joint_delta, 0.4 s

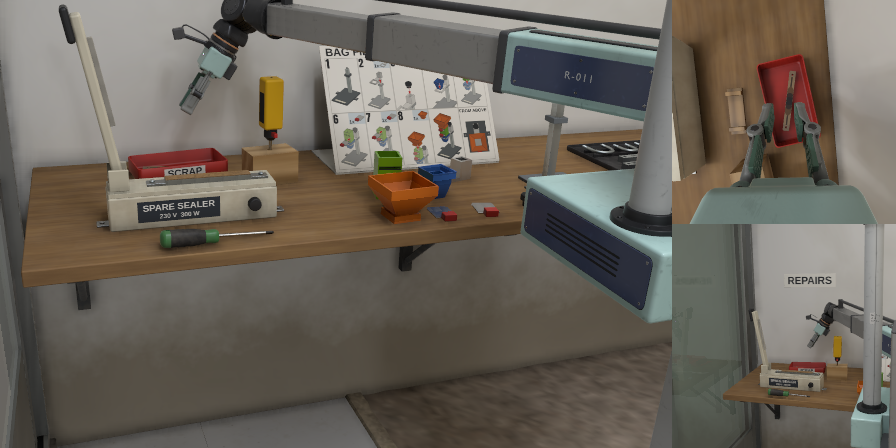R joints -30 91 248 248 28 -74 119, 889 593 918, 3 53 -85, 100 -6 0, 26. Torso joints 605. Base. Camera -733 817 1296, 88 -31 -37, -32 -95 3

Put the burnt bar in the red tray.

done
